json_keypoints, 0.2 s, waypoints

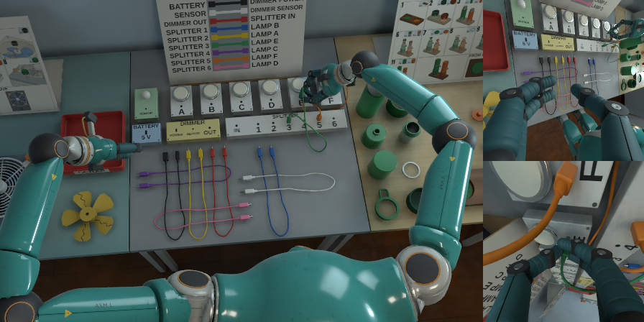R 676 -116 59, 20 52 -83, -97 0 -23, 0, tips 0 -8 144, 12 0 144, -12 13 148. L 433 363 278, 33 -47 -82, -15 -88 44, 20, tips 0 19 145, 12 -18 147, -12 -19 147. Base. Camera -16 144 1270, 37 -4 -93, -9 -100 0
{"right": {"points": [652.6, -179.0, 158.2, 686.0, -116.3, 60.9, 666.6, -116.4, 56.3], "thumb": [0.0, -7.9, 144.0], "index": [11.5, -0.4, 143.8], "middle": [-11.5, 12.9, 147.5]}, "left": {"points": [393.9, 419.6, 376.0, 430.0, 345.3, 286.6, 436.3, 381.0, 268.6], "thumb": [0.0, 19.2, 145.5], "index": [11.5, -18.0, 146.5], "middle": [-11.5, -18.7, 146.8]}, "base": [0.0, 0.0, 0.000]}

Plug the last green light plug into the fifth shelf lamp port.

{"right": {"points": [652.4, -179.0, 153.0, 686.1, -116.2, 56.0, 666.7, -116.2, 51.2], "thumb": [0.0, 0.9, 139.7], "index": [11.5, -2.2, 143.0], "middle": [-11.5, 0.3, 142.4]}, "left": {"points": [394.3, 419.5, 375.9, 430.5, 345.4, 286.5, 436.6, 380.7, 268.7], "thumb": [0.0, 19.4, 145.5], "index": [11.5, -17.7, 146.5], "middle": [-11.5, -19.1, 146.8]}, "base": [0.0, 0.1, 0.000]}
